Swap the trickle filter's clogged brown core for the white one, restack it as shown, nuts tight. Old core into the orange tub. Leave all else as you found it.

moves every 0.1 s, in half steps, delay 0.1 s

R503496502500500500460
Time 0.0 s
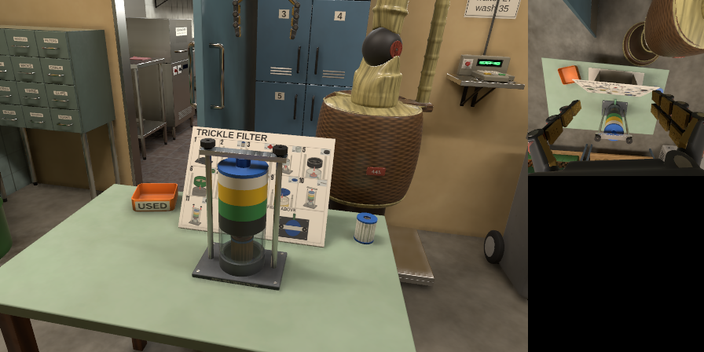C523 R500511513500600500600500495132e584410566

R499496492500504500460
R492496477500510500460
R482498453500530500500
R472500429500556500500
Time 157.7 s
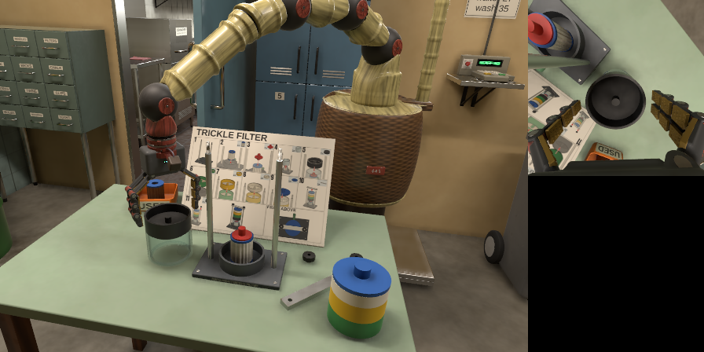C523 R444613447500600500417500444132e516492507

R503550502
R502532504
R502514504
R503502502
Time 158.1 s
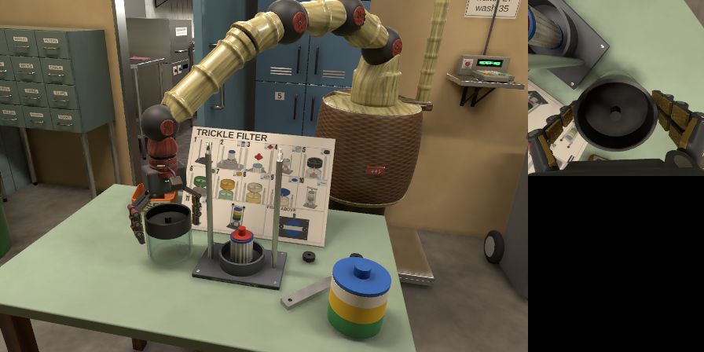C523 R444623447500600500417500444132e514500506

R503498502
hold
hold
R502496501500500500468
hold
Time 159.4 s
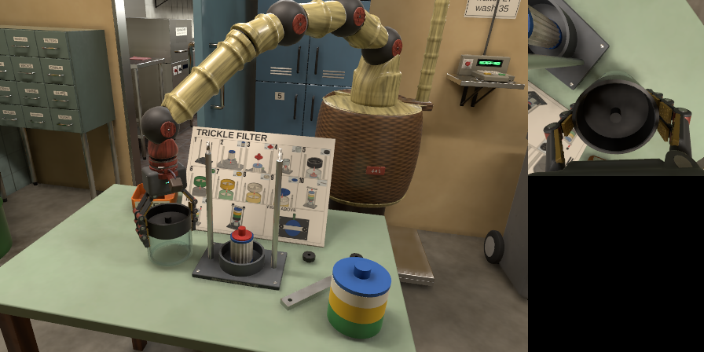C523 R444623447500600500417500444110e514501506

hold
hold
R503490502
R503482502
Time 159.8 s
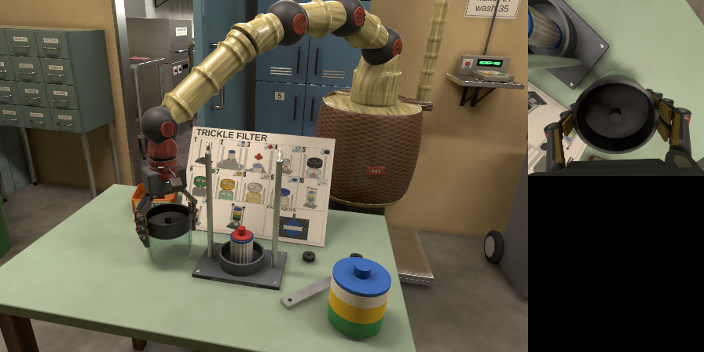C523 R444623447500600500417500444110e514501506

R500472503
R500464503
R503468502
R503478502
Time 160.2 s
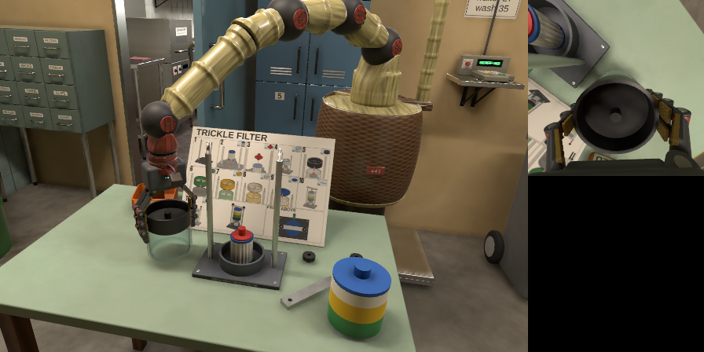C523 R444620447500600500417500444110e515498506

hold
hold
R502494501
R502484501
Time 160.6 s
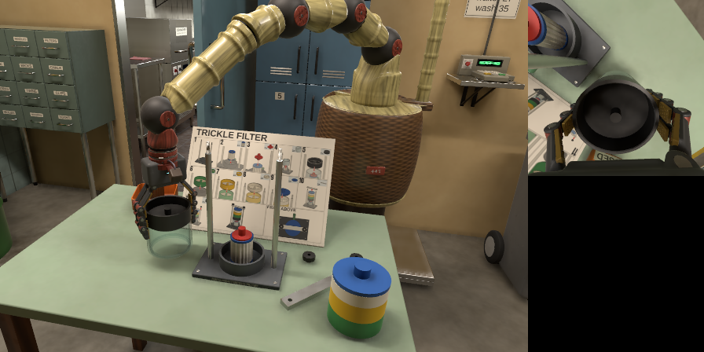C523 R444618447500600500417500444110e515496506

R503468502
R503440502
R502410501
R500388500
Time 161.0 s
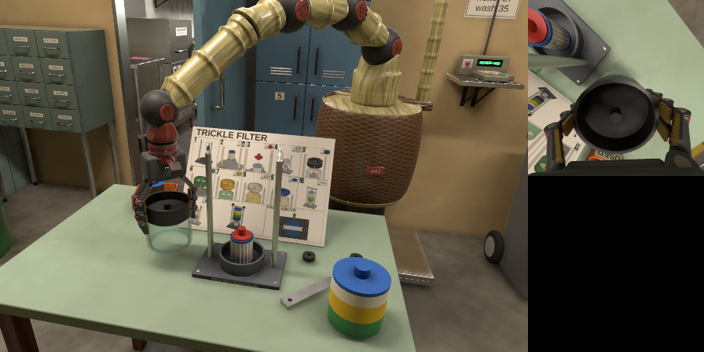C523 R444612447500600500417500444110e516492507

R502382501
R502384501
R502384501
R502382501
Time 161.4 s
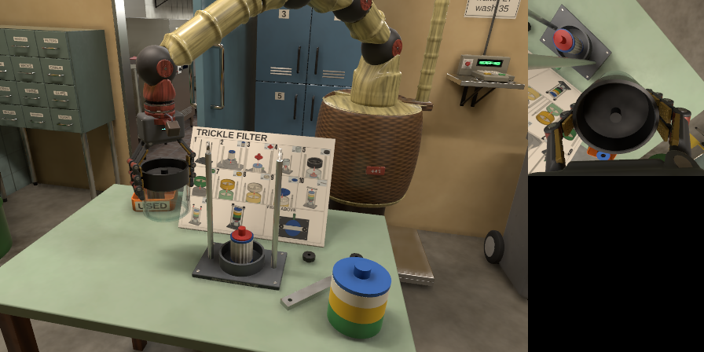C523 R444589447499600500417499444110e519477510

R502380501
R503382502
R504382501
R517386500
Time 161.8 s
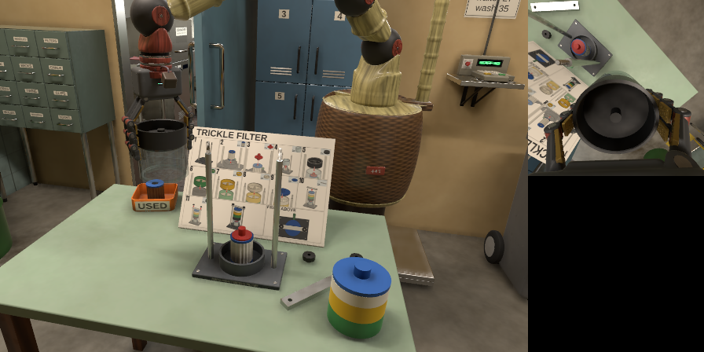C523 R444565447500600500417500444110e523466513

R535390495
R560406491
R582424487
R598446483
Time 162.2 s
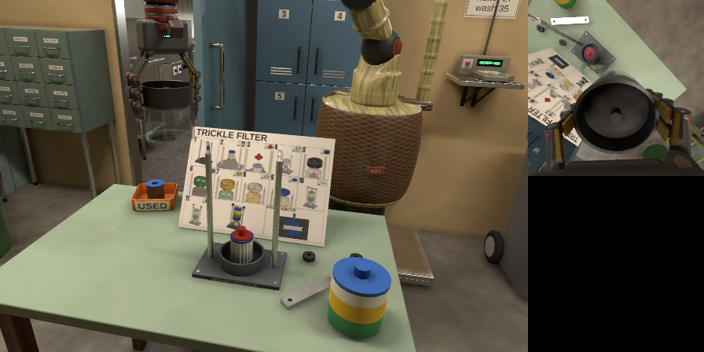C523 R451543446500600500417499444110e530454515

R606466482
R608484483
R609498484
R598514486
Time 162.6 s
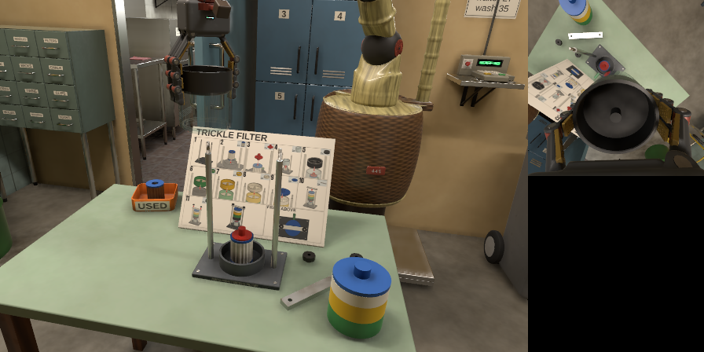C523 R473536442499600500417499444110e544441517

R579534489
R549558493
R521582498
R506596502
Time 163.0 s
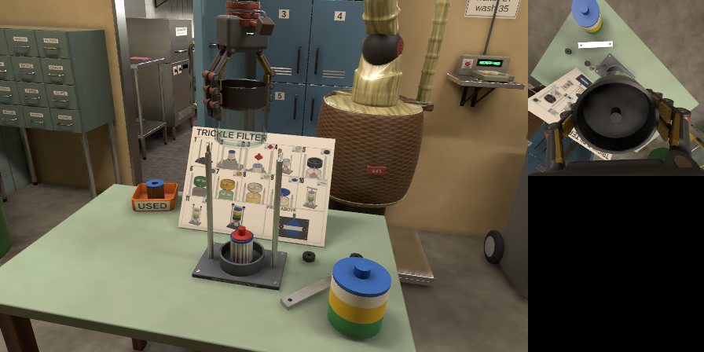C523 R490544439499600500417500444110e551439516

R502602504
R504602505
R505602503
R505602503
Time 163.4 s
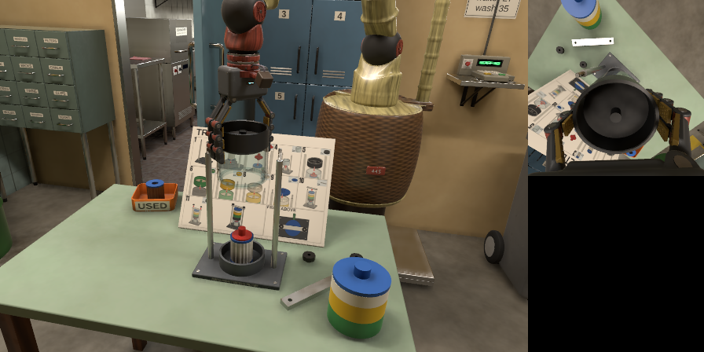C523 R490568438501600501417501444110e547447511

R502604504
R500604503
R500602503
R502590504
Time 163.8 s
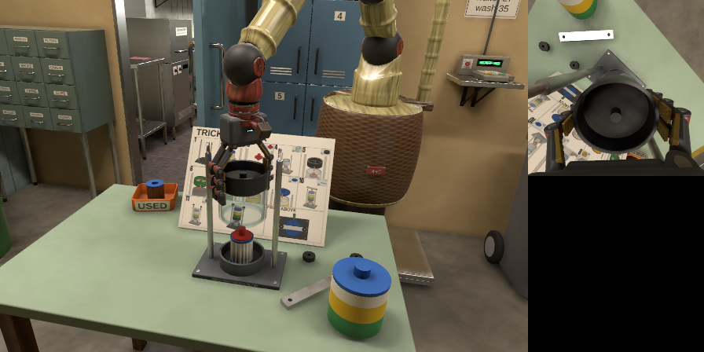C523 R490592438501600501417501444110e542459505

R502572504
R502546501
R503524502
R502506501
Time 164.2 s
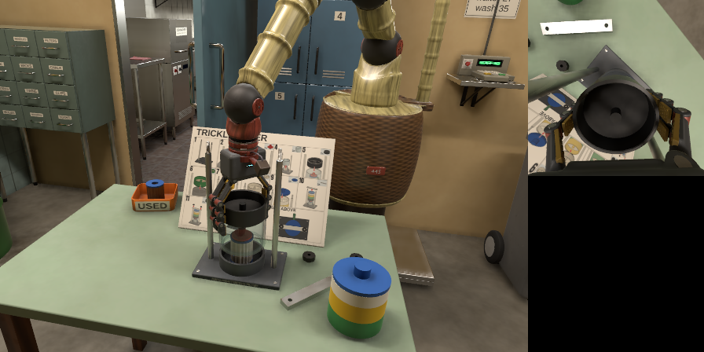C523 R490609439500600501417501444110e539470500

hold
R500494503
hold
hold
R503500500
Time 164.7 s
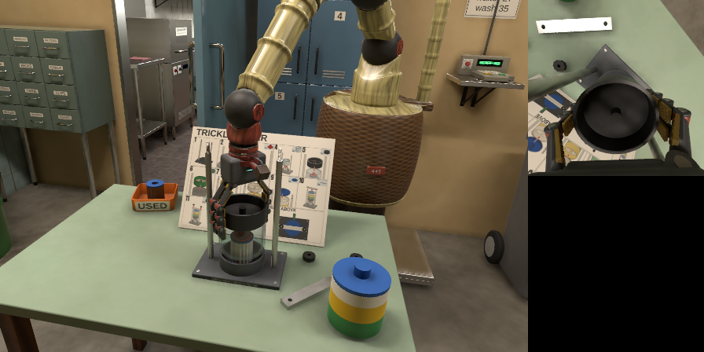C523 R490611439500600500417500444110e538471500

R503504500
R504508501
R503508502
R502506504
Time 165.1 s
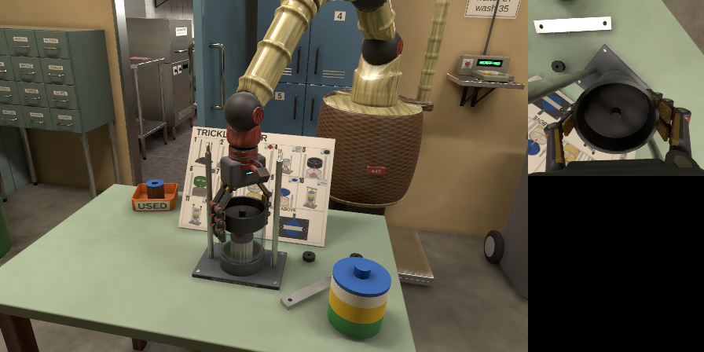C523 R490613438500600500417500444110e538472499

R500502503
hold
R502500501
hold
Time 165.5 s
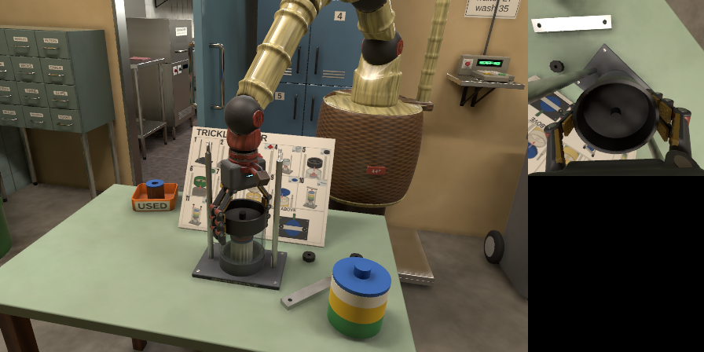C523 R490614438500600500417500444110e538473499

hold
R503500502500500500522
R503498502
hold
hold
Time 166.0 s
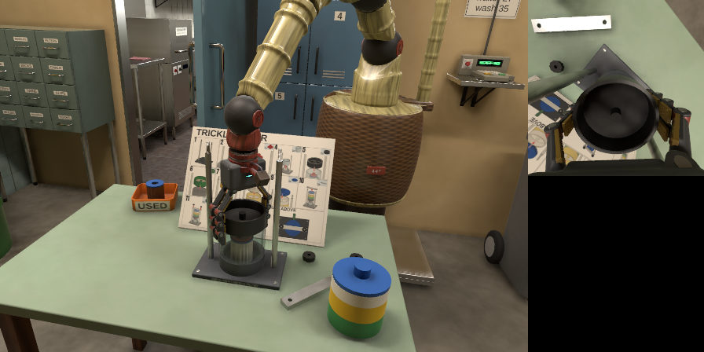C523 R490614438500600500417500444111e538473499

hold
hold
R502488504
R502478504
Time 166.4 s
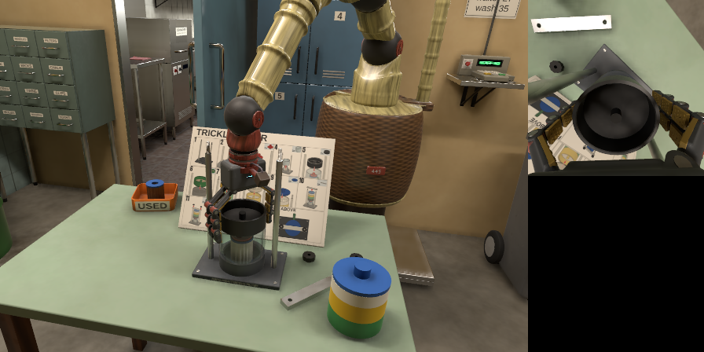C523 R490614438500600500417500444132e538473499

R502456501
R502432501
R502408501
R502396501
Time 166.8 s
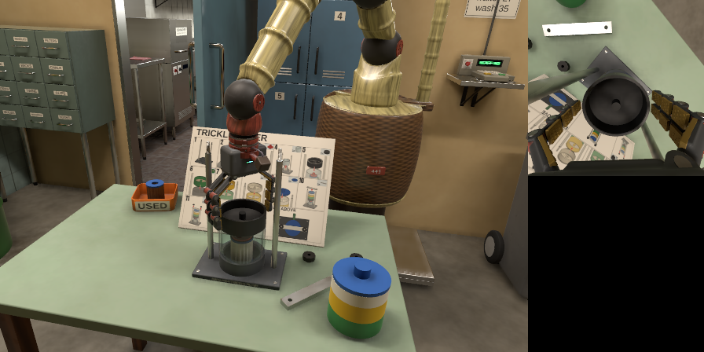C523 R490603438500600500417500444132e540467501

R506400499
R513412492
R538430478
R562444461
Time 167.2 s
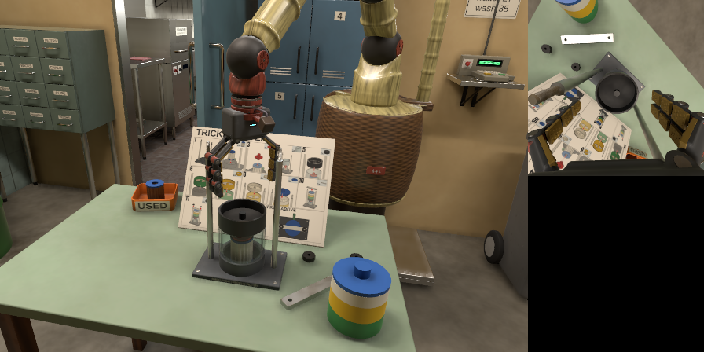C523 R492584437500600500417500444132e544455506

R580462449
R586474444
R589486443
R589492443
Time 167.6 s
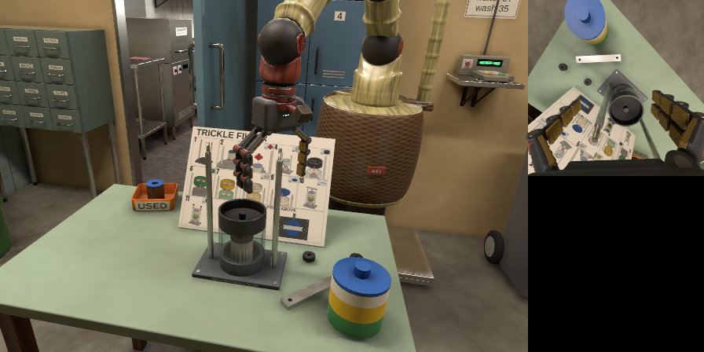C523 R510577425500600500417500444132e554451503

R588498445
R588502445
R589508443
R589516443
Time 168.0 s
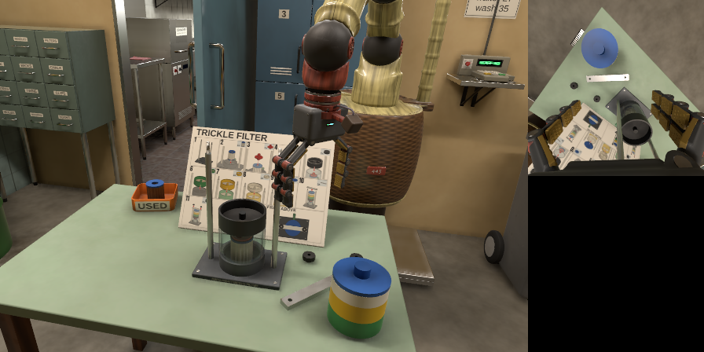C523 R529577412500600501417500444132e563453496

R587526446
R582538450
R568558460
R550574471
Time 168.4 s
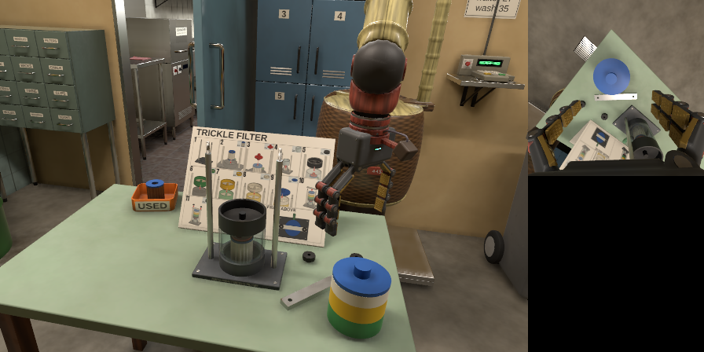C523 R547585400500600501417500444132e571460487

R525572486497500500500
R508558499
R499534504
R499516504
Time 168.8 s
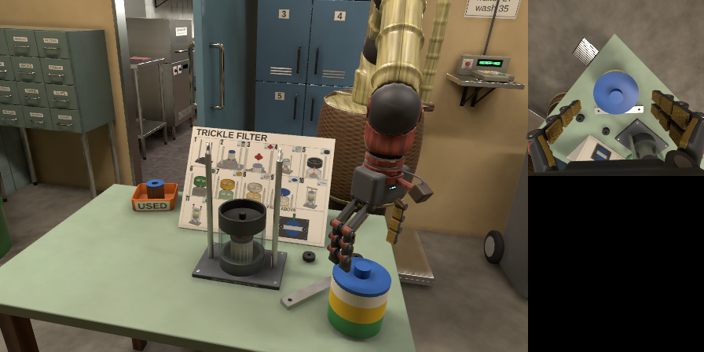C523 R552600397500600501417500444132e574470481

R499504502
hold
hold
hold
hold
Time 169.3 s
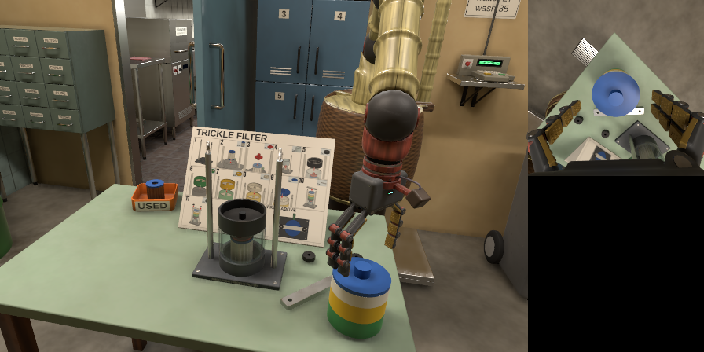C523 R552601397500600500417500444132e573472481

hold
hold
R499496504
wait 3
R500514503
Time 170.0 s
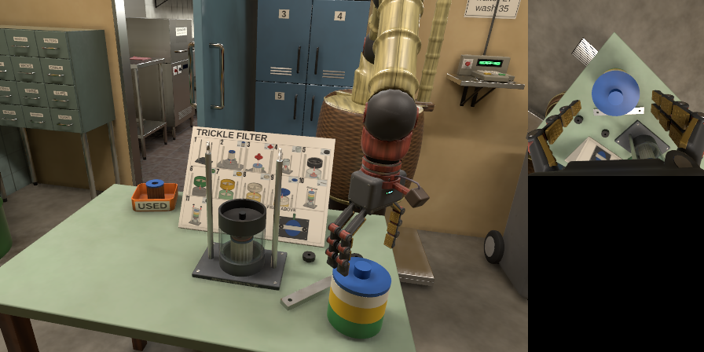C523 R552601397500600500417500444132e573471481

R500532503
R502552504
R500562503
R500568503
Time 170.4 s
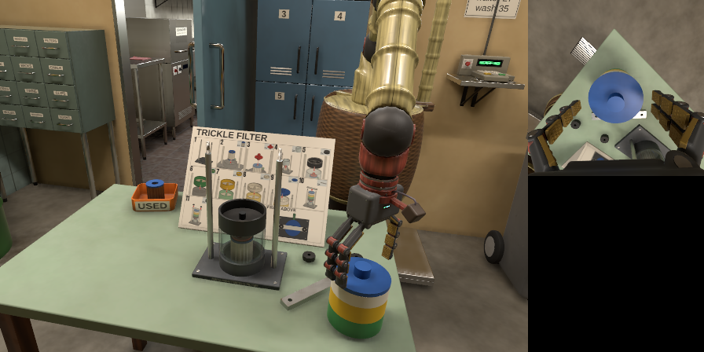C523 R552610397500600500417500444132e573476479

R500566503
R500562503
R501554506
R500536503
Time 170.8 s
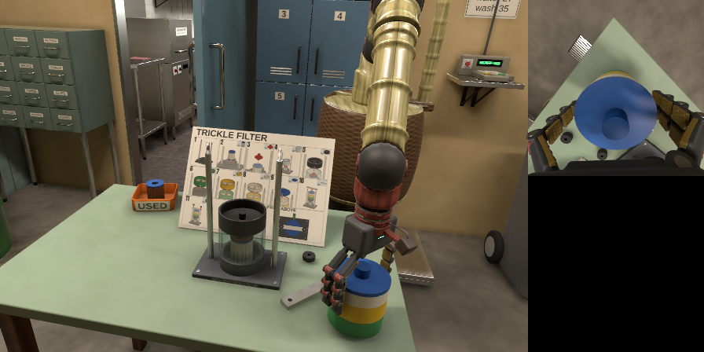C523 R551625397500600501417500444132e572487475

R500516503
R502504501
R502500504
hold
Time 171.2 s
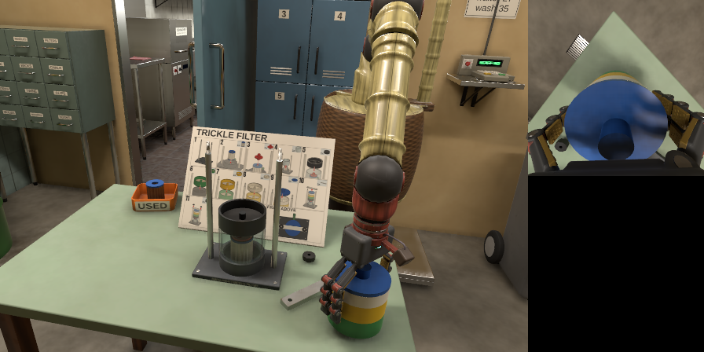C523 R551630397500600500417500444132e571491474

hold
R500496503500500500467
hold
hold
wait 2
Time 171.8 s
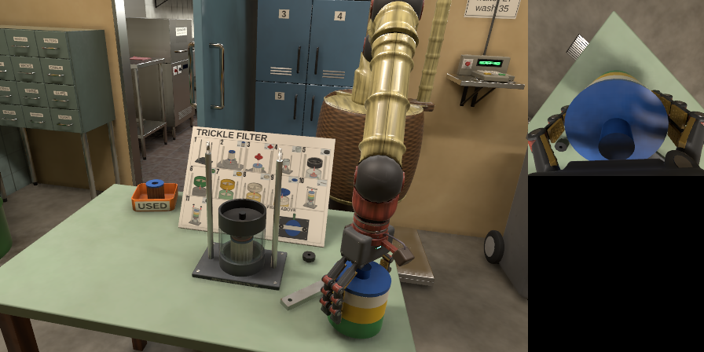C523 R551630397500600500417500444127e571491474

hold
hold
hold
hold
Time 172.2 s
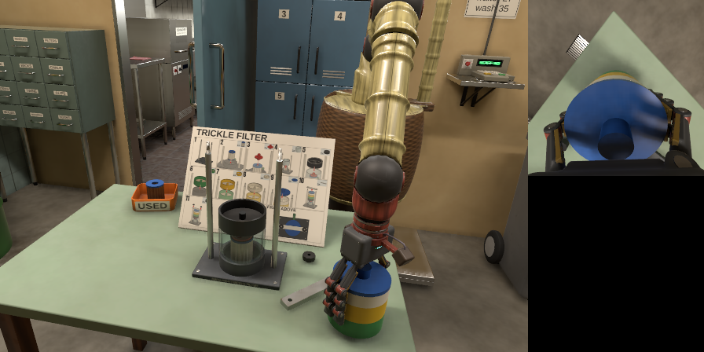C523 R551629397500600500417500444110e571491474

hold
R502496501
R502488501
R502478501
